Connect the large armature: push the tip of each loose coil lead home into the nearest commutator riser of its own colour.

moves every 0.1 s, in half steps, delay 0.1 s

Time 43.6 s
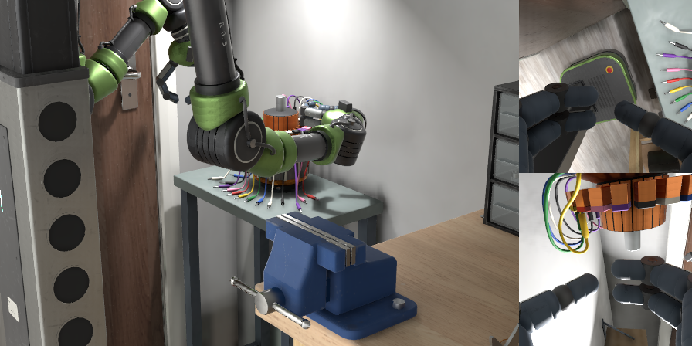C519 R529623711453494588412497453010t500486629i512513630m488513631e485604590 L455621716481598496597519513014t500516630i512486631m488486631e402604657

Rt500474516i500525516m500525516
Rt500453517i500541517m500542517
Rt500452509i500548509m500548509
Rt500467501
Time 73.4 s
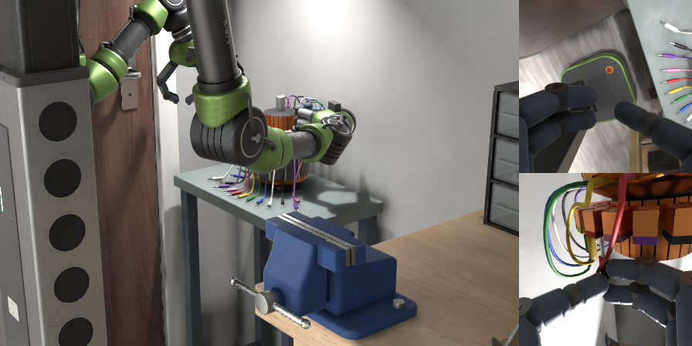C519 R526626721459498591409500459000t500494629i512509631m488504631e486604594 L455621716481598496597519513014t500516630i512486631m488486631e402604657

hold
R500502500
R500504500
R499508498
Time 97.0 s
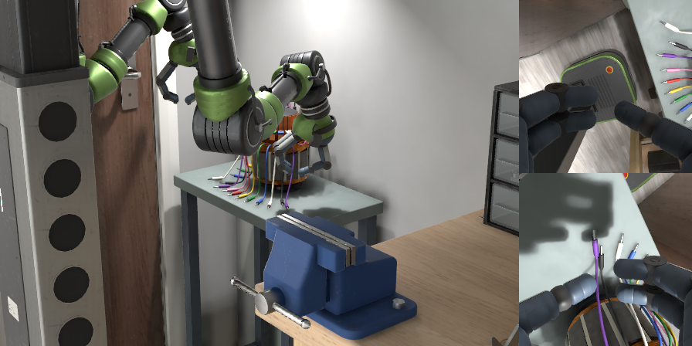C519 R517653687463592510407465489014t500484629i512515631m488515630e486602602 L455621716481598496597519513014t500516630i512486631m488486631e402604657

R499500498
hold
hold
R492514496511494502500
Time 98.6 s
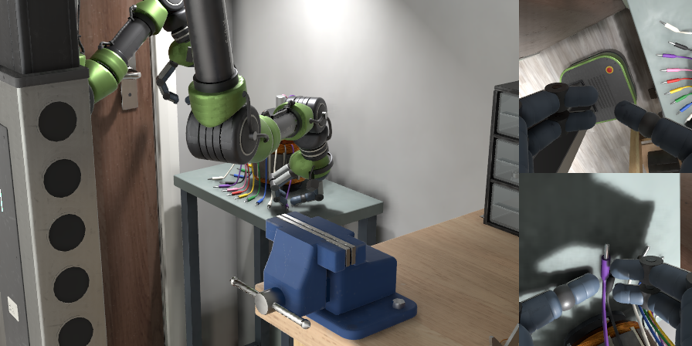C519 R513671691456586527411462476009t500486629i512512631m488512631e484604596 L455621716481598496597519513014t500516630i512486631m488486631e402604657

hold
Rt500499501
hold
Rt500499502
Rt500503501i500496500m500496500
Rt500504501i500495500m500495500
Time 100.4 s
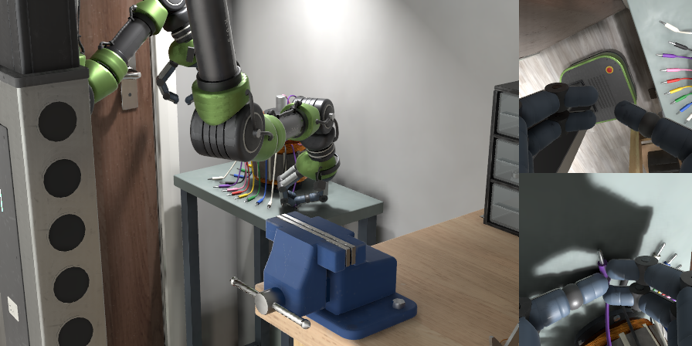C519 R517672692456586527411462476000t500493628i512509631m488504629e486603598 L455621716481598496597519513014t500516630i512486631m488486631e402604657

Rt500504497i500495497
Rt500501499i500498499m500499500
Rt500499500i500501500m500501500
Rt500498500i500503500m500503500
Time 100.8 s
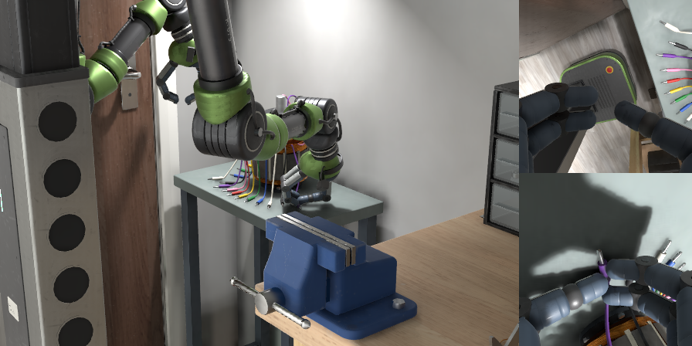C519 R519672693456586527411462476000t500493628i512509631m488504629e486603599 L455621716481598496597519513014t500516630i512486631m488486631e402604657

Rt500496500i500504500m500505500
Rt500495500i500505500m500506500
Rt500493501m500508501
hold
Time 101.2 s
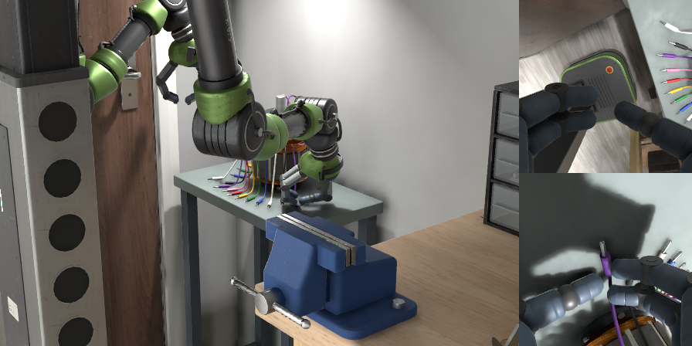C519 R519672693456586527411462476003t500490628i512513631m488508629e486603599 L455621716481598496597519513014t500516630i512486631m488486631e402604657

Rt500496501m500505501
Rt500496501
R499498498m500501501
R499486498t500496502
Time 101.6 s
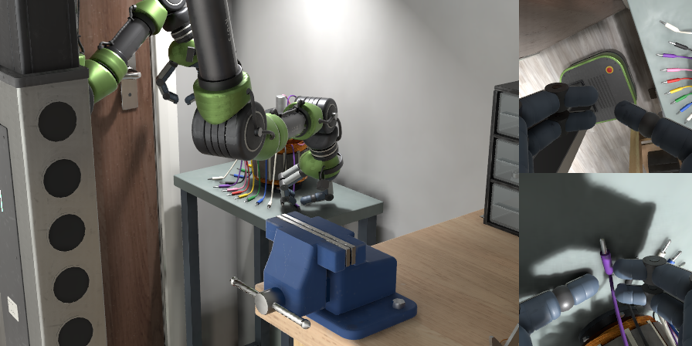C519 R518672693457586527411462476012t500486628i512515631m488515630e486603599 L455621716481598496597519513014t500516630i512486631m488486631e402604657

R499476498497500499500
R497472499488502491500
R496476499479504482500t500501500
R496480499470504475500
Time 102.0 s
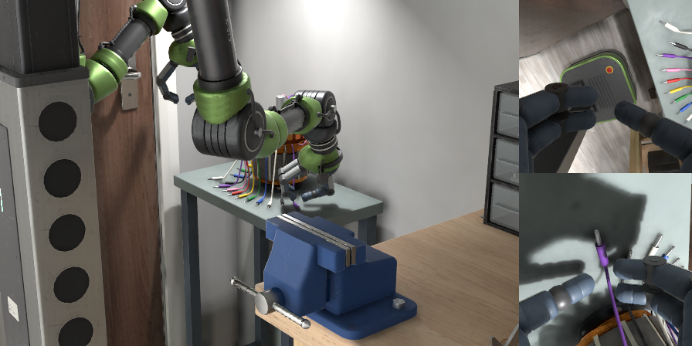C519 R519668692459588524409464478015t500482630i512515631m488515631e486603599 L455621716481598496597519513014t500516630i512486631m488486631e402604657

R496484499467504472500
R496486499467504472500
R496486499469504473500
R497488499478504480500
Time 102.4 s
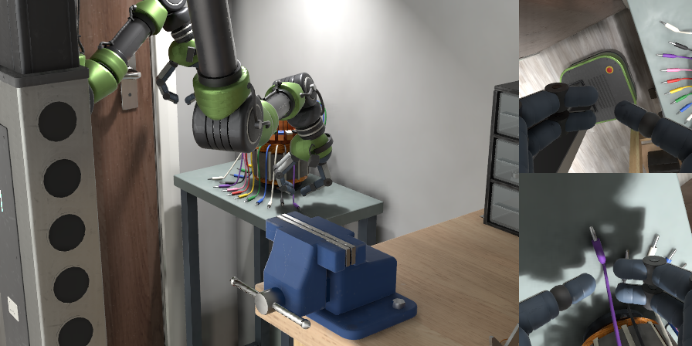C519 R518666692474596507404476487014t500483630i512515631m488515631e486601604 L455621716481598496597519513014t500516630i512486631m488486631e402604657

hold
hold
hold
R499508496499488504500t500501499
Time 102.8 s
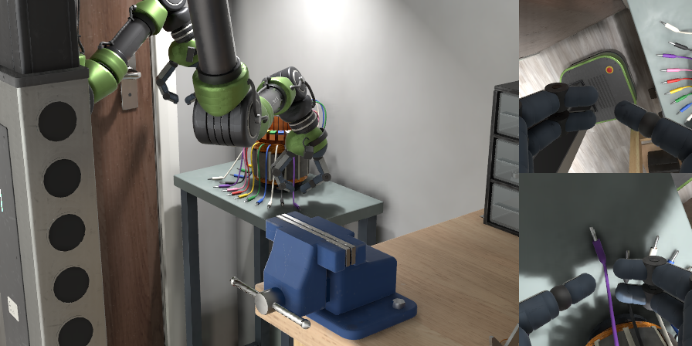C519 R518665692481598500402481490014t500483630i512515631m488515631e485600608 L455621716481598496597519513014t500516630i512486631m488486631e402604657

R500516494498476507500t500505497i500497498m500497498
R499522492499466509500t500503500i500498500m500498500
R499524490499466509500t500505497i500496498m500496498
R497524492500476506500t500499501i500501501m500501501
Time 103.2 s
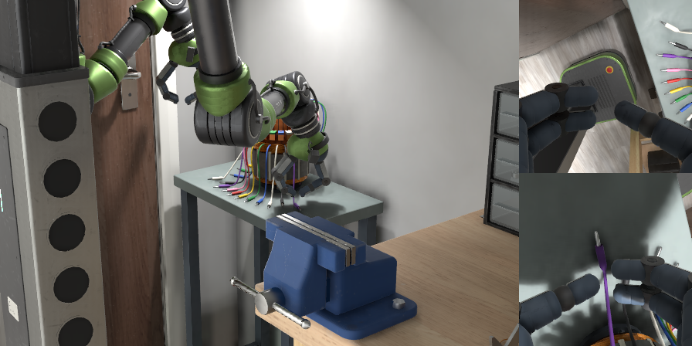C519 R518668691477597496406477477009t500487629i512513630m488513630e486600608 L455621716481598496597519513014t500516630i512486631m488486631e402604657

R498526494t500499501i500500501m500500501
R499522496500496500500
R499516498
hold
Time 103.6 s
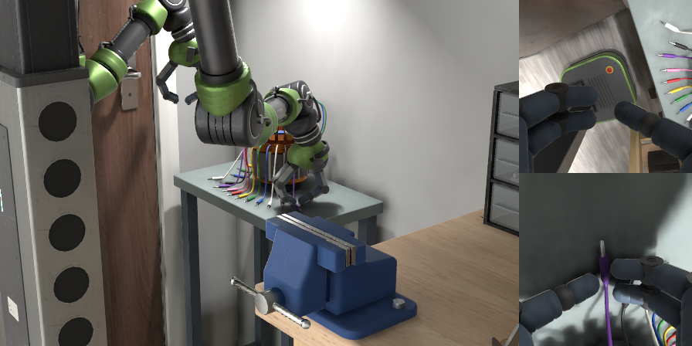C519 R518672690476597494408475469009t500487629i512513631m488513631e486600608 L455621716481598496597519513014t500516630i512486631m488486631e402604657

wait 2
R497500497t500499501
R495498498
hold
Rt500498502
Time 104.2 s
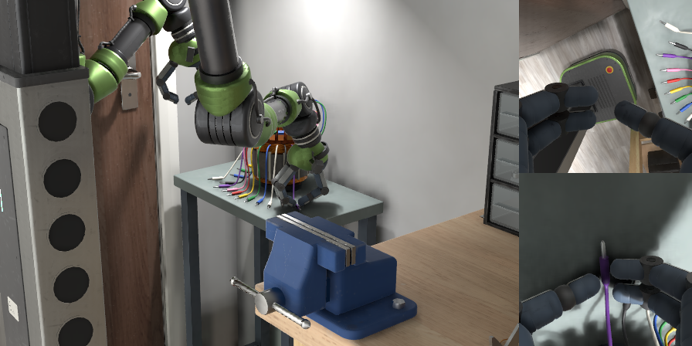C519 R518672690476597494408475469008t500487629i512513631m488513631e486600608 L455621716481598496597519513014t500516630i512486631m488486631e402604657

hold
Rt500504501i500495500m500495500
Rt500505500
Rt500505500i500495500m500495500
Rt500505500i500495500m500495500
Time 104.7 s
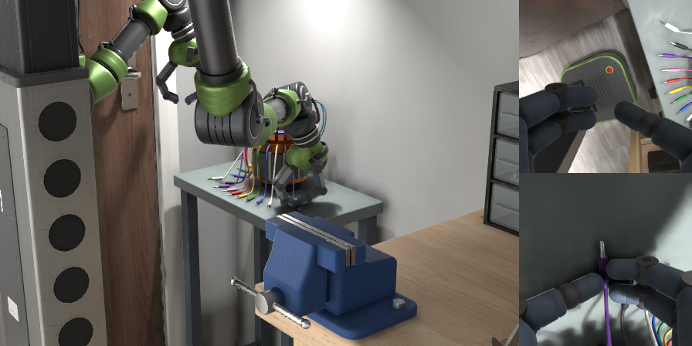C519 R518672690476597494408475469001t500490630i512509631m488509631e486600608 L455621716481598496597519513014t500516630i512486631m488486631e402604657

Rt500502499i500498499m500498499
Rt500504497i500496498m500497498
Rt500504497i500495497m500497498
R499500498
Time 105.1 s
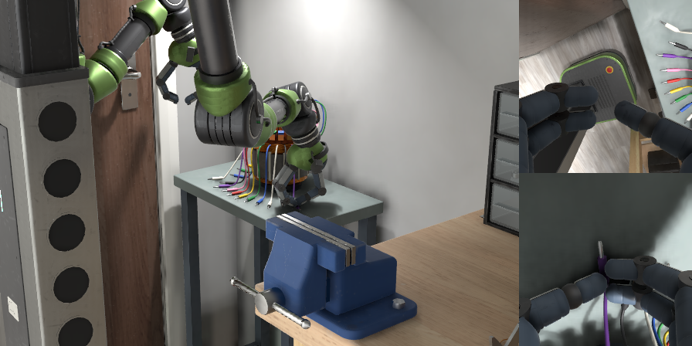C519 R517672690476597494408475469000t500492629i512508631m488507631e486600608 L455621716481598496597519513014t500516630i512486631m488486631e402604657

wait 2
Rt500505498i500494497m500496498
Rt500505497
R499496498t500506497
R499492498t500506496i500493496m500495497
R499484498t500507496i500492496
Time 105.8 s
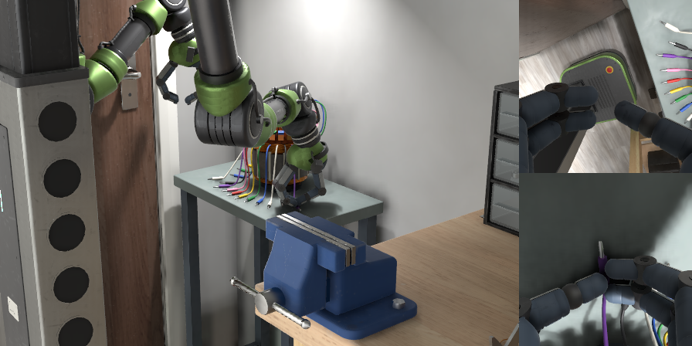C519 R517672690476597494408475469000t500493629i512508632m488506631e486600608 L455621716481598496597519513014t500516630i512486631m488486631e402604657

R499478498
R499480498
Rt500508495i500491495m500494496
hold
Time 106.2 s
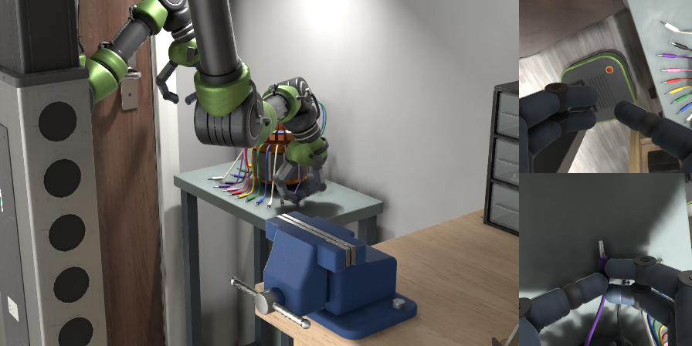C519 R518670690476597494408475469000t500493629i512508632m488506631e486600607 L455621716481598496597519513014t500516630i512486631m488486631e402604657

Rt500509494i500490494m500493496
hold
R499496498503500503500t500510493m500493495
R499486498514500516500
R501472496530500530500t500511492i500489493m500492494
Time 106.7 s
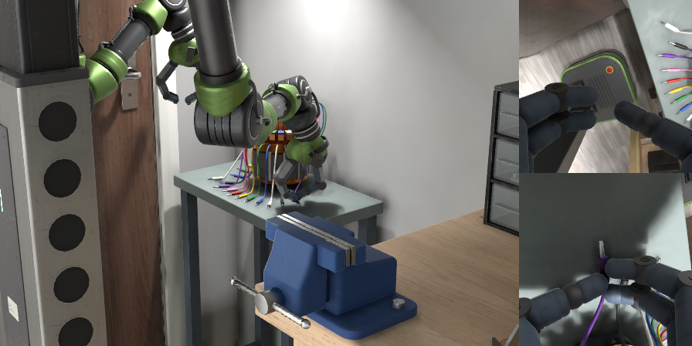C519 R518669690476597494408475469000t500493629i512508632m488505631e486601607 L455621716481598496597519513014t500516630i512486631m488486631e402604657

R502460495543500538500
R503450497550502540500
R501448497553502536500t500512491i500487492m500491494
R499444498554504534500
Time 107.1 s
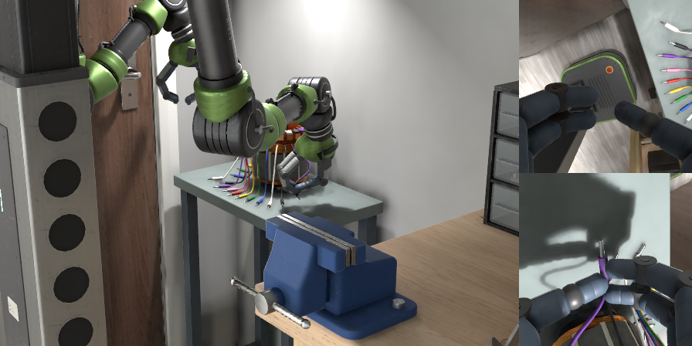C519 R517663690458590514414465463000t500493629i512509632m488505630e486603599 L455621716481598496597519513014t500516630i512486631m488486631e402604657

R494442494556506531500t500513491
R489436493556510531500
R487432492556514531500t500514490i500486491m500490493
R485430493557516529500
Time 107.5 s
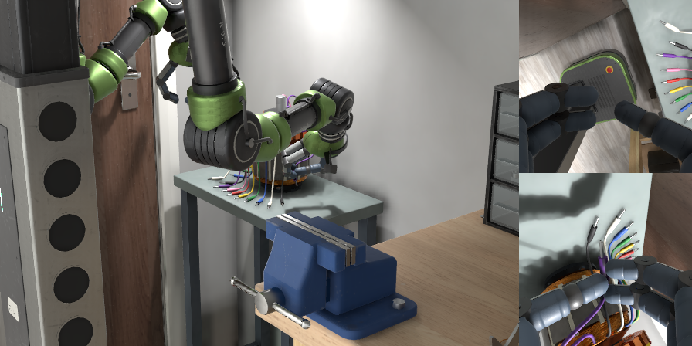C519 R516653691443571542420463454000t500493629i512509632m488505630e483605589 L455621716481598496597519513014t500516630i512486631m488486631e402604657

R483434495556520527500t500515489i500485491m500489493
R484440502554522527500
R484446510552528526500t500516488i500484490m500489492
R488452515550534522500
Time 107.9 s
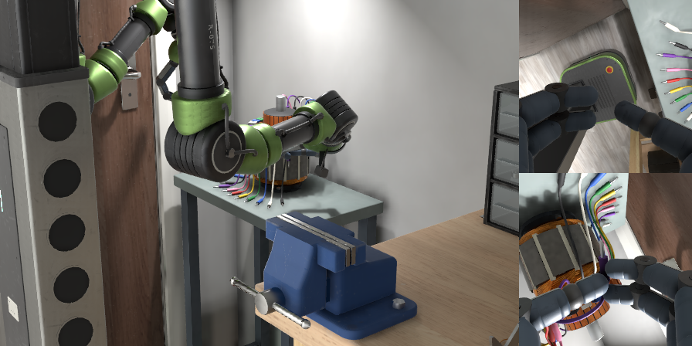C519 R514641691440542568420466450000t500493629i512509632m488505630e476605580 L455621716481598496597519513014t500516630i512486631m488486631e402604657

R492456520547542519500t500517487i500483489m500488491
R498460524543546514500
R502462531540550511500
R507464538538552506500t500517486i500482488m500487490
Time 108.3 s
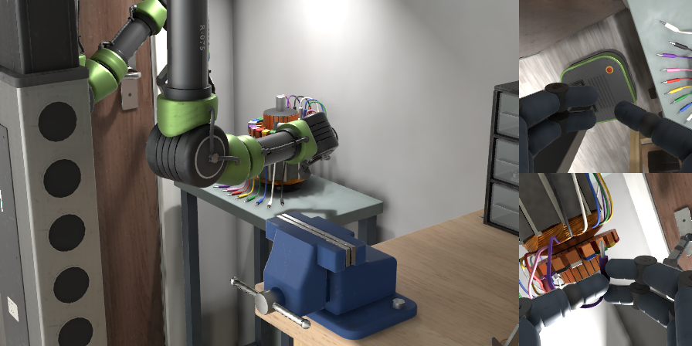C519 R513633694451517586415469458000t500494628i512509632m488505630e470605572 L455621716481598496597519513014t500516630i512486631m488486631e402604657

R512468545535554498500
R517474549531554491500
R522482551519546483500
R524490551508536474500
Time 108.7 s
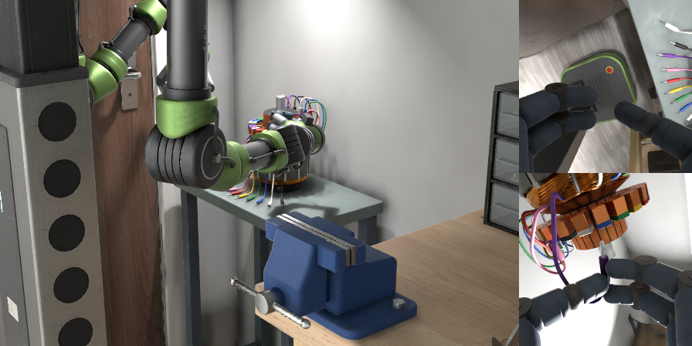C519 R515626703484494598405475482000t500494628i512509632m488504630e471605569 L455621716481598496597519513014t500516630i512486631m488486631e402604657

R528498549494524466500
R529504545485516463500
R521504531484510472500
R511502513490504484500
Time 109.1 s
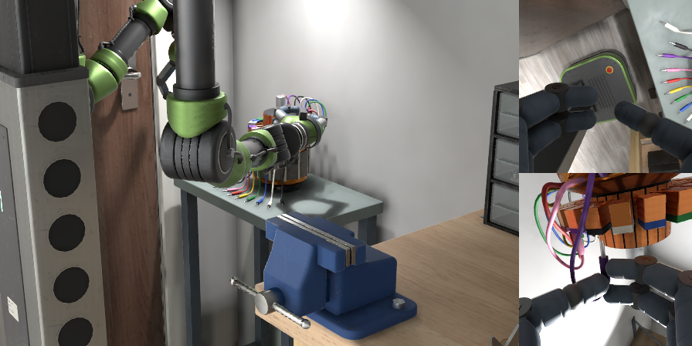C519 R521626711499495600400493499000t500494628i512509632m488504630e475605577 L455621716481598496597519513014t500516630i512486631m488486631e402604657

hold
hold
R499498498
hold
